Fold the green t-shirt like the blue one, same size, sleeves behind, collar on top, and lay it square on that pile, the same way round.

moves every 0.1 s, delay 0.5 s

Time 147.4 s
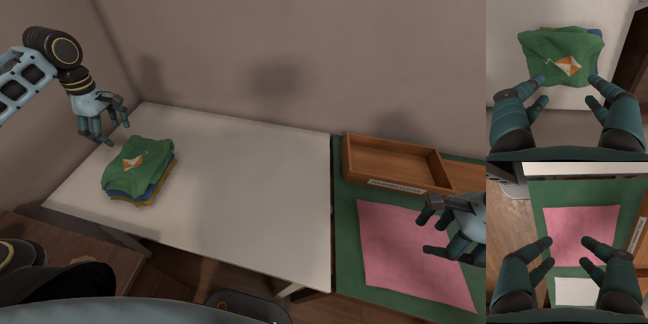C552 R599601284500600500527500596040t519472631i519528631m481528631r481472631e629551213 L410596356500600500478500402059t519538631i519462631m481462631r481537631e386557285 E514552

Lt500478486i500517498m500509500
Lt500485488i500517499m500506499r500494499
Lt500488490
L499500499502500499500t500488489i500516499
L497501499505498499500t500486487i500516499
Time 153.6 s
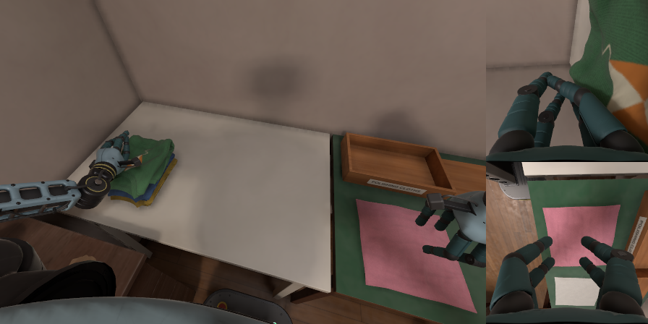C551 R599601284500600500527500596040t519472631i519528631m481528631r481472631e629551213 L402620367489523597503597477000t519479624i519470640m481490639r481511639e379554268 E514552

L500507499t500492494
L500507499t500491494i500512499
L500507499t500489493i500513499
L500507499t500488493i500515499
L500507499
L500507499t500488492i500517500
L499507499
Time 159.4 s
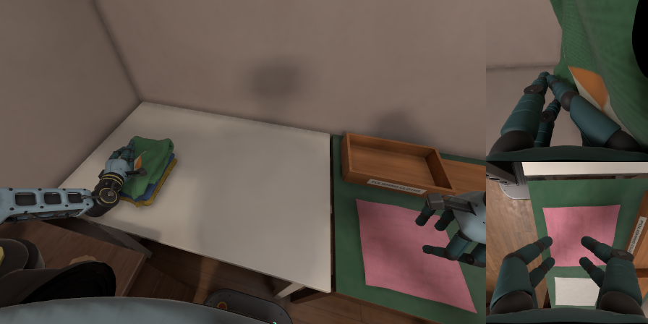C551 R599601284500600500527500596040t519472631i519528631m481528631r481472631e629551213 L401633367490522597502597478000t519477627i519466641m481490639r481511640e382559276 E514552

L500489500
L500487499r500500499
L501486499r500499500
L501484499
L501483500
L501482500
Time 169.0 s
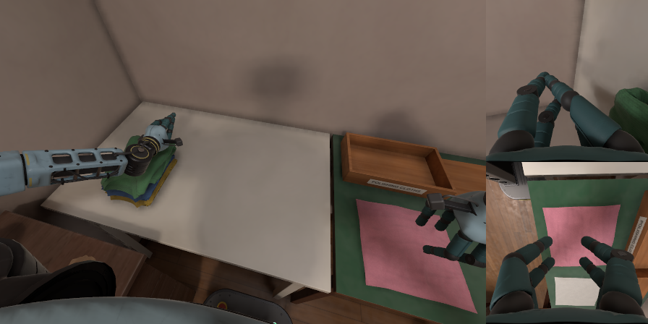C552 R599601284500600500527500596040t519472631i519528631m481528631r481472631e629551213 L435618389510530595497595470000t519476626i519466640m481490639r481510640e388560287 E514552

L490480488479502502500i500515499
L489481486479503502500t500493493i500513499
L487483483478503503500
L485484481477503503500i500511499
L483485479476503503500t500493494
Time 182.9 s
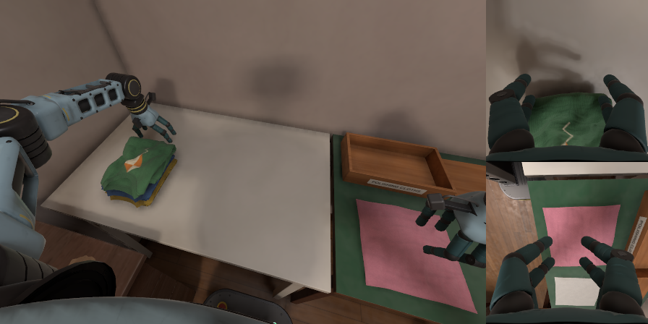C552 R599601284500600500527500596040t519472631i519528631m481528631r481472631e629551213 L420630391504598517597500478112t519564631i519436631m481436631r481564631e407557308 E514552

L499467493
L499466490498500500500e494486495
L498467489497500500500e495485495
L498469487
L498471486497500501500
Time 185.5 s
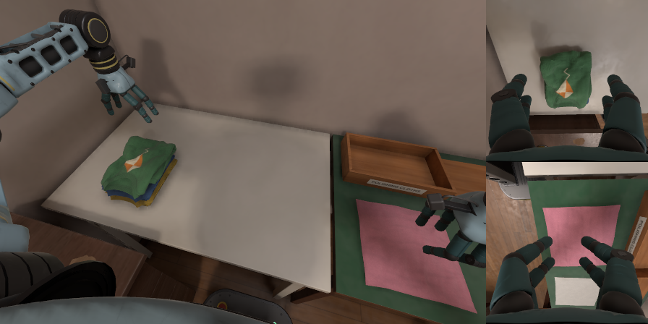C552 R599601284500600500527500596040t519472631i519528631m481528631r481472631e629551213 L418595377501600500595499468112t519566631i519434631m481434631r481566631e400545302 E514552

L500510499499520498500e503501502
L500511499499521498500e504502504
L500511499499521498500e505500505
L500512499499522498500e505502505
L500513499498522499500e507504507
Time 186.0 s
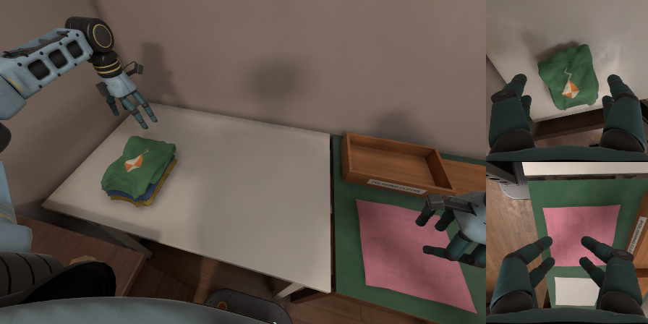C552 R599601284500600501527500596040t519472631i519528631m481528631r481472631e629551213 L417599377503600497583496444112t519566631i519434631m481434631r481566631e400546303 E514552

L500514499498523499500
L500514500498523499500
L500515500498524498500
L500516499498524499500
L500516499498524499500
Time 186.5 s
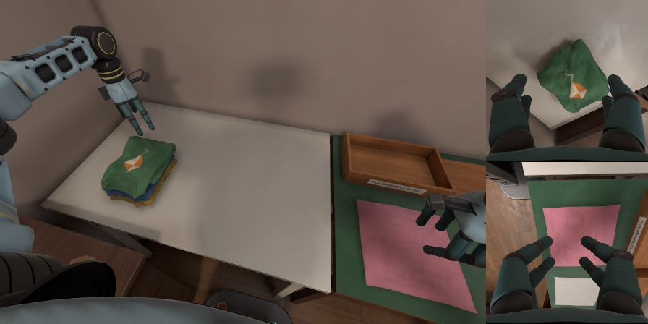C552 R599601284500600501527500596040t519472631i519528631m481528631r481472631e629551213 L418604377504600494563493422112t519566631i519434631m481434631r481566631e402547304 E514552

L501516499498523499500
L501515500498521499500
L500515500498519500500
L500514500498516500500
L500514499498514500500
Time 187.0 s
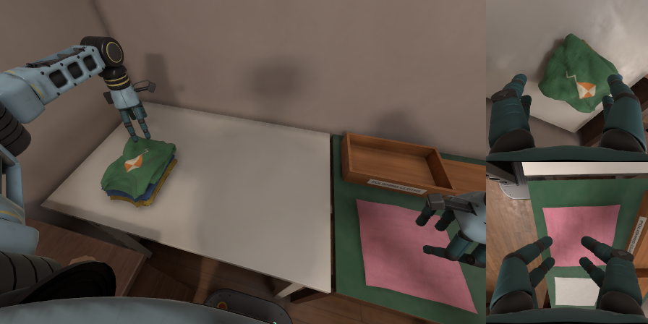C552 R599601284500600500527500596040t519472631i519528631m481528631r481472631e629551213 L417610377503599490534489406112t519566631i519434631m481434631r481566631e405550307 E514552

L500513499498513500500
L501513499498513500500
L500513499499512500500
L500512499499511500500
L500511499499509500500
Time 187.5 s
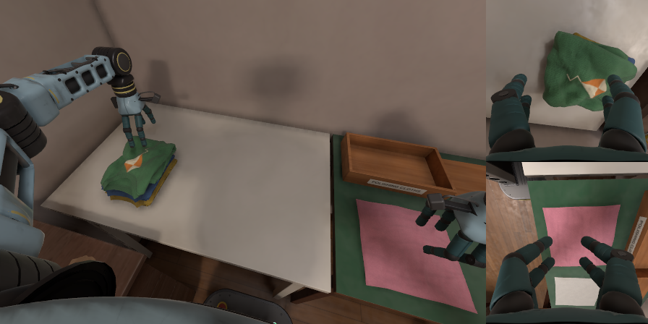C552 R599601284500600500527500596040t519472631i519528631m481528631r481472631e629551213 L417617377501599486506486401112t519566631i519434631m481434631r481566631e408552309 E514552

L500511499499508501500
L500511499499506501500
L500511499500505500500
L500511499
L500510499500502500500
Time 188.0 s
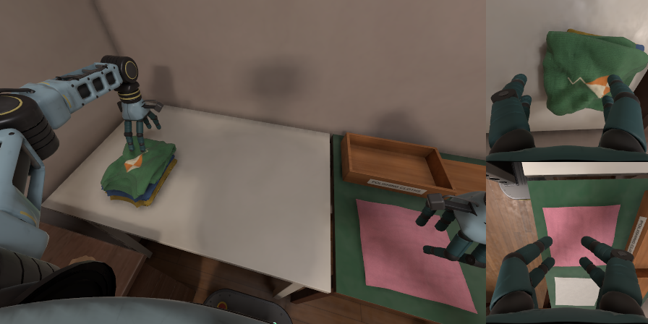C552 R599601284500600500527500596040t519472631i519528631m481528631r481472631e629551213 L418622377498599484489484402112t519566631i519434631m481434631r481566631e410555311 E514552

L500510499500502500500
L500510498500502500500
L500510498
L500509498500501500500
L500508499
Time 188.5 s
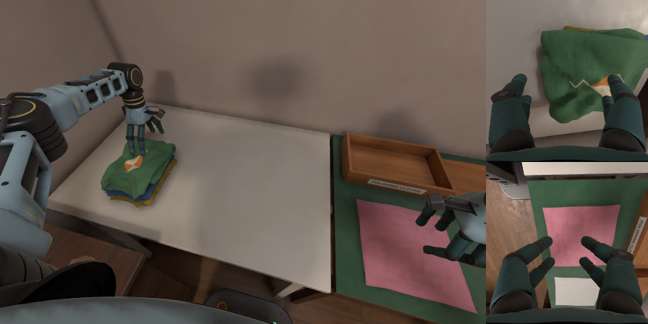C552 R599601284500600500527500596040t519472631i519528631m481528631r481472631e629551213 L417627377497599483482483403112t519566631i519434631m481434631r481566631e412557311 E514552

L500508498500501500500
L500508498e504501502
L499507498
L499506498
L499506498
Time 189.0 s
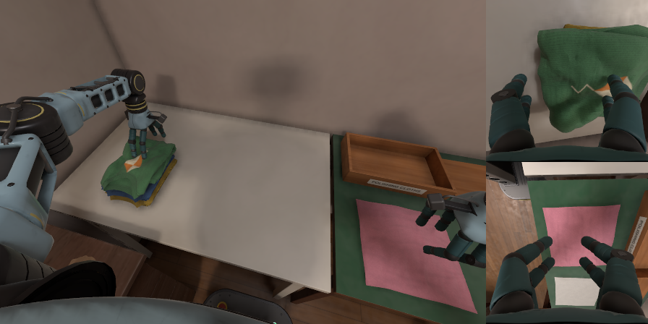C552 R599601284500600500527500596040t519472631i519528631m481528631r481472631e629551213 L417631377496598483480482404112t519566631i519434631m481434631r481566631e413559312 E514552

hold
hold
hold
L500500499
hold
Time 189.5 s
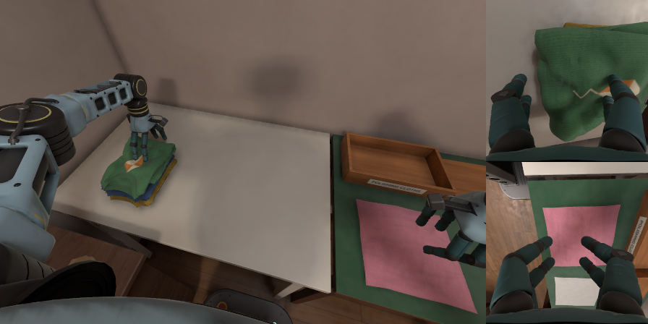C552 R599601284500600500527500596040t519472631i519528631m481528631r481472631e629551213 L417634377496598483479482404112t519566631i519434631m481434631r481566631e414560312 E514552

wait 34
L500499498501501500500t500498501i500503501m500503501r500497501
L500500497t500487504i500519505m500519505r500481505
L499500496t500477505i500536506m500536506r500464506
L499500495t500468504i500549501m500549501r500450501
L499499495t500474500i500541496m500541496r500458496
L499499494t500482497i500527493m500527493r500472493
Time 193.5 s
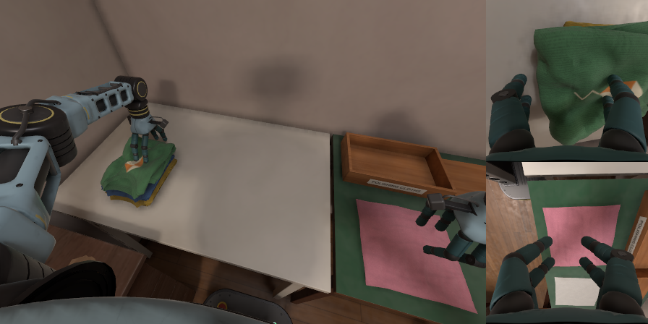C552 R599601284500600500527500596040t519472631i519528631m481528631r481472631e629551213 L417635376496598483479482404112t519566631i519434631m481434631r481566631e414560312 E514552

L499499494501500499500t500473488i500526482m500526482r500473482
L499499494t500463487i500528484m500528484r500470484
L499499495502500499500t500475493i500515493m500518492r500480491
L499499495t500485498i500508499m500512497r500486496
L499499495502501500500t500489498i500506499m500509498r500489497
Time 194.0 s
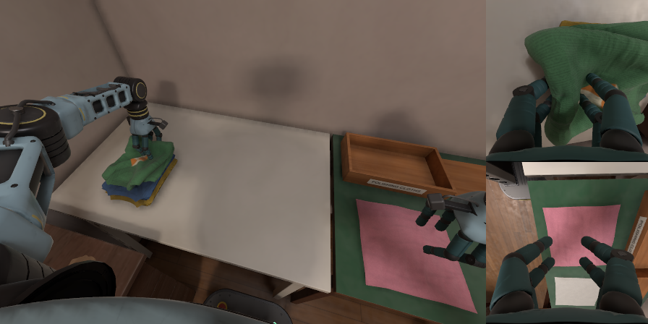C552 R599601284500600501527500596040t519472631i519528631m481528631r481472631e629551213 L417635375496599483478483404029t519531635i519485633m481485633r481517634e411559311 E514552

L499499495502500500500t500491498i500505499m500507498r500492498
L499499495t500493498i500505499m500505499r500493498
Li500504499m500505499r500494498
Lt500494498i500504499m500504499r500495499
L500500498t500495498i500503499m500504499r500496499
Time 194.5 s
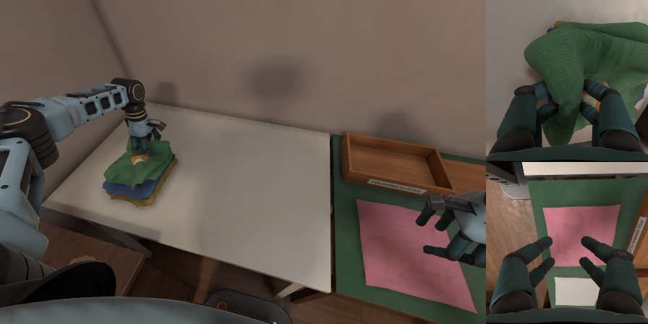C552 R599601284500600500527500596040t519472631i519528631m481528631r481472631e629551213 L417635373497599485478485404010t519516632i519489630m481488631r481513631e408558309 E514552

hold
Lm500503499r500496499
Lr500497499
Lt500496499i500503499
hold
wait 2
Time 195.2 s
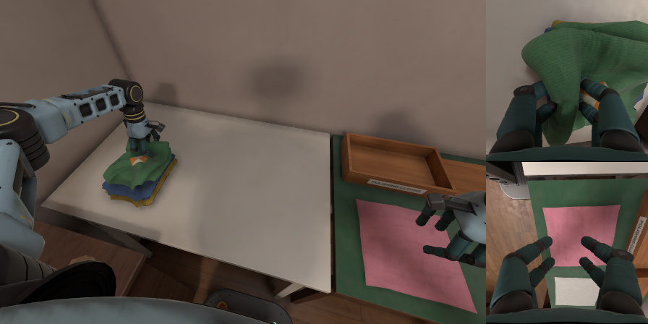C552 R599601284500600500527500596040t519472631i519528631m481528631r481472631e629551213 L416635372497599487478486403011t519514632i519487631m481487631r481513631e405558307 E514552

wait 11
L500499499t500493497i500508497m500508497r500493497
Lt500490496i500513495m500513495r500488495
L500498498t500488496i500516494m500515494r500485494
L499497497t500489496m500515494
L499497495
L498497494
L498498493
L498499492
L498499491
L498500491
L498499491
L498500492
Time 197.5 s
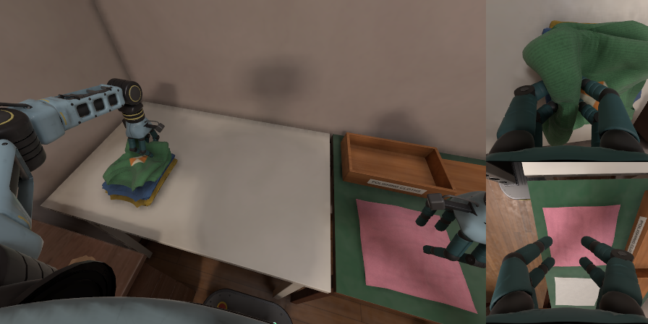C552 R599601284500600500527500596040t519472631i519528631m481528631r481472631e629551213 L416634371497599487478486403010t519514632i519488631m481488631r481512631e404557306 E514552

L499500494
L500500496
hold
hold
hold
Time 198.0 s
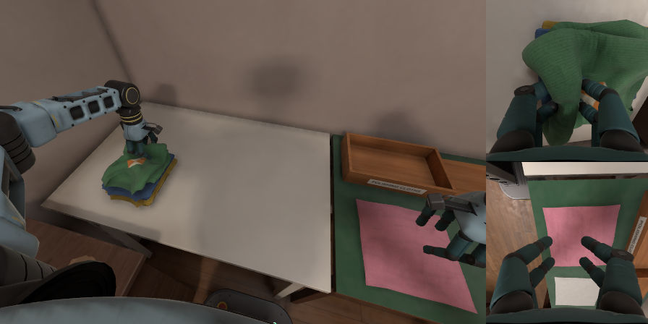C552 R599601284500600500527500596040t519472631i519528631m481528631r481472631e629551213 L415634368496599487478487403009t519514632i519488631m481488631r481512631e401557303 E514552

hold
L499498497
L499498495
L499498493
L499498491
L500499491
L499499491
L499500492
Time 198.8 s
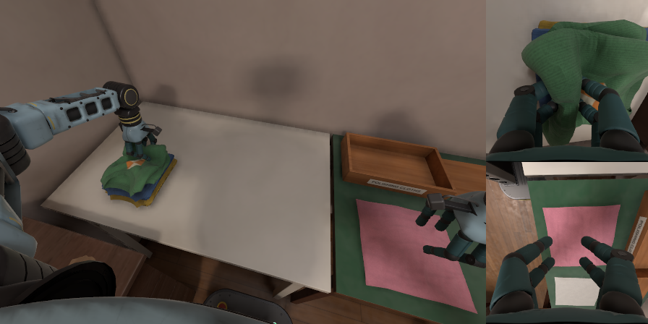C552 R599601284500600500527500596040t519472631i519528631m481528631r481472631e629551213 L415634367497599487478486403009t519514632i519488631m481488631r481512631e400556302 E514552

L499500492
L500500493
L499500493
L500499495
hold
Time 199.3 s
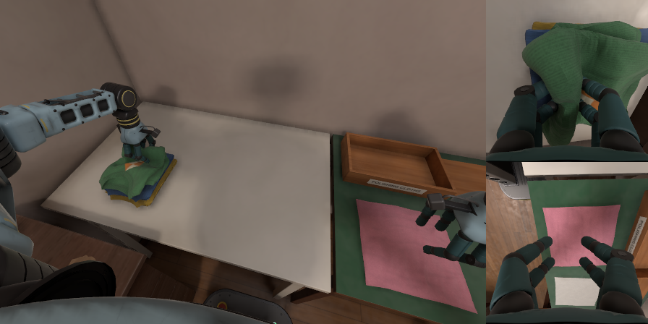C552 R599601284500600500527500596040t519472631i519528631m481528631r481472631e629551213 L415633364497599487478487403009t519514632i519488631m481488631r481513631e397556300 E514552

hold
hold
hold
hold
hold
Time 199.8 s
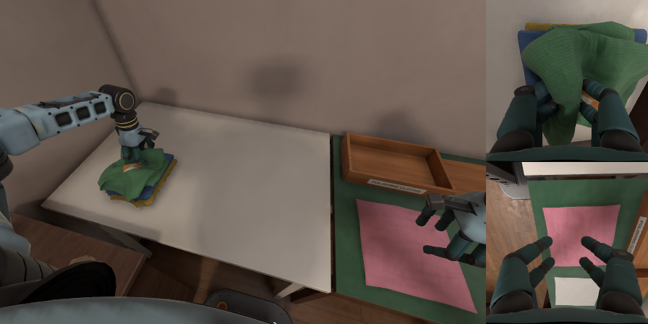C552 R599601284500600500527500596040t519472631i519528631m481528631r481472631e629551213 L415633362497599487478487403009t519514632i519488631m481488631r481513631e396556299 E514552

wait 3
L500500500
L500500502500500499500t500492497i500510496m500510496r500490496
L501501503t500498498i500501499m500501498r500498498
L501501503501500499500t500503499i500495500m500495500r500504500
L501501503t500506499i500491500m500491500r500508500
L501501502i500492500r500507500
L501501503501500500500t500508500i500490500m500491500r500509500
L501501503i500492500
L501500503502500500500i500495500r500505500
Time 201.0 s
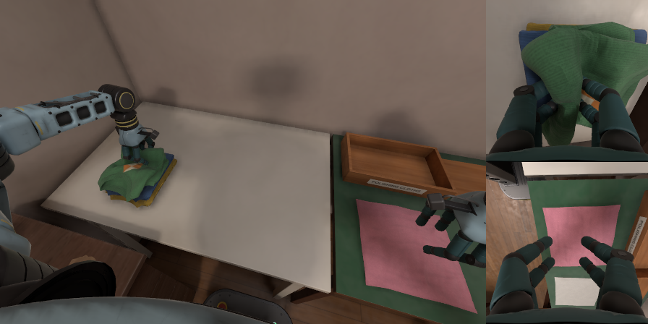C552 R599601284500600500527500596040t519472631i519528631m481528631r481472631e629551213 L415634363498599487478487403014t519516631i519486631m481486631r481514631e397556299 E514552

L501500502t500504500i500496500m500495500r500505500
L501500502i500498500
L500500502501500500500
L500500502m500499500
hold
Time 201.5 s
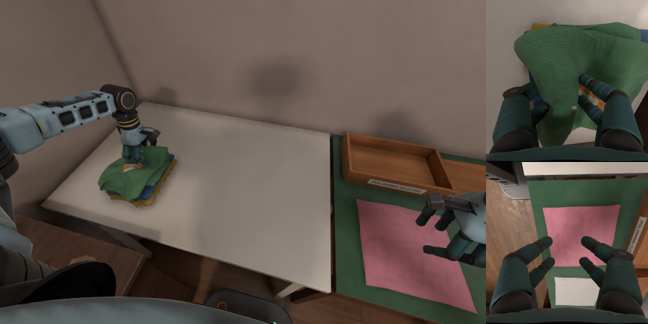C552 R599601284500600500527500596040t519472631i519528631m481528631r481472631e629551213 L415634364498599488478488403035t519525631i519474631m481475631r481524631e397556300 E514552

hold
hold
hold
L501499500501500500500t500503500i500497500m500497500r500503500
L501500501502500500500t500505500i500495500m500495500r500506500
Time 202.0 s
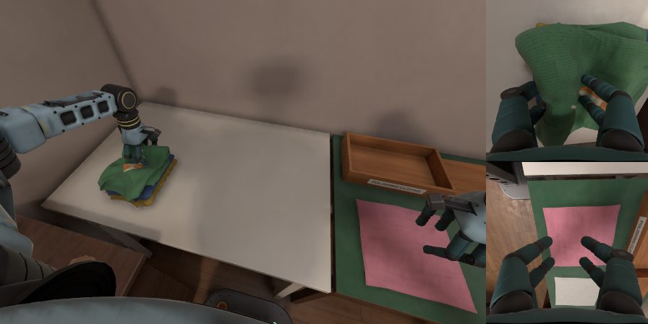C552 R599601284500600500527500596040t519472631i519528631m481528631r481472631e629551213 L416634366498599489478489403040t519528631i519472631m481472631r481528631e398557301 E514552

L502500502i500495500
L501500503502500499500t500505500i500495500m500495500r500506500
L501500503502500499500t500505500i500496500m500496500
L501499503t500507500i500495500m500495500r500506500
L501499502502500500500t500506500i500496500m500496500
L501499502502500500500t500507500i500494500m500495500r500506500
L501500502t500506500m500496500r500504500
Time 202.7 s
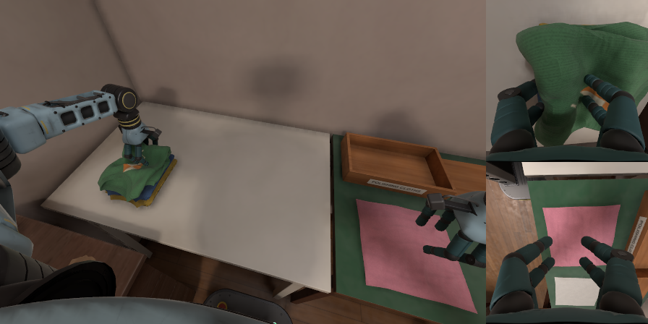C552 R599601284500600500527500596040t519472631i519528631m481528631r481472631e629551213 L416634366498600491478491403050t519533631i519467631m481467631r481533631e398557301 E514552

L501500503502500499500t500507500i500494500m500494500r500505500
L501500503i500496500m500496500
L500499503502500499500t500506500i500495500m500495500r500506500
L500499502502500500500m500496500
L501499502502500500500t499506499i500495500m500495500r500506500
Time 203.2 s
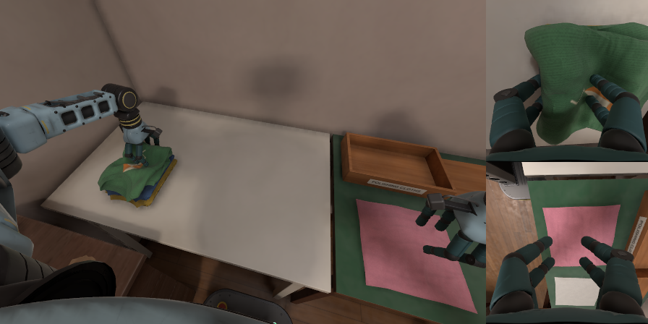C552 R599601284500600500527500596040t519472631i519528631m481528631r481472631e629551213 L417634368498600494478493403066t519542631i519460631m481461631r481540631e398557301 E514552

L501499502502500500500m500496500
L501499503t500506499i500495500m500495500r500505500
L500499503502500500500t500504500r500504500
L501499503t500505500i500495500m500495500r500506500
L501499502t500503500i500496500
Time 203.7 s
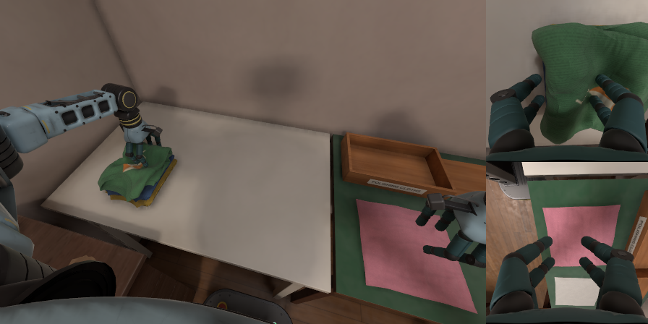C552 R599601284500600500527500596040t519472631i519528631m481528631r481472631e629551213 L417634369499600496478496403080t519550631i519454631m481454631r481546631e398557301 E514552

L501499502501500499500t500504500i500494500m500494500r500506500
L501499502i500496500
L501500503t501504501i500495500m500494500r500505500e504497504
L501500503
L501499503t501504500i500495500m500495500r500505500
